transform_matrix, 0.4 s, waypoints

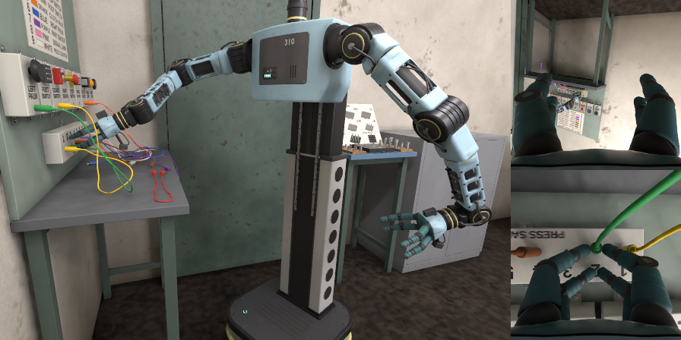R 597 -431 956, 84 -34 -43, 38 93 0, 14, tips 19 -14 129, 19 16 130, -19 9 127, -19 -8 127. L 3 365 724, 64 -67 -39, 68 72 -12, 112, tips 19 66 131, 19 -66 131, -19 -66 131, -19 66 131. Base. Camera 844 626 1101, -69 -69 -24, -71 70 2
right matrix: -0.400 0.378 0.835 0.597 0.166 0.926 -0.339 -0.431 -0.902 0.003 -0.433 0.956; gripper: 0.014; thumb: 0.019 -0.014 0.129; index: 0.019 0.016 0.130; middle: -0.019 0.009 0.127; ring: -0.019 -0.008 0.127
left matrix: -0.364 0.679 0.637 0.003 0.186 0.723 -0.665 0.365 -0.913 -0.124 -0.389 0.724; gripper: 0.112; thumb: 0.019 0.066 0.131; index: 0.019 -0.066 0.131; middle: -0.019 -0.066 0.131; ring: -0.019 0.066 0.131
base: 0.000 0.000 0.000

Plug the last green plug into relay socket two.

right matrix: -0.368 0.415 0.832 0.596 0.174 0.910 -0.377 -0.431 -0.913 0.006 -0.407 0.954; gripper: 0.012; thumb: 0.019 -0.013 0.129
left matrix: -0.364 0.679 0.637 0.003 0.186 0.723 -0.665 0.365 -0.913 -0.123 -0.389 0.724
